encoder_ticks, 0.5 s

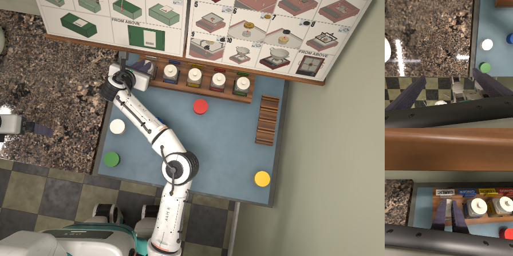R joints 107 15 -110 65 74 -70 74, 717 -154 139, 59 -21 -78, -34 -94 0, 14. L joints 116 34 -81 87 -68 114 -120, 440 175 279, 0 0 -100, 0 -100 0, 128. Torso joints 371. Base. Camera 332 -328 1158, 15 0 -99, 2 -100 1
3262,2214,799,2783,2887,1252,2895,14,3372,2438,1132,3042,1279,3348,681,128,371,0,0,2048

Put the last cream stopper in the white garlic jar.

3263,2216,799,2788,2887,1252,2898,28,3372,2438,1132,3042,1279,3348,681,128,371,0,0,2048
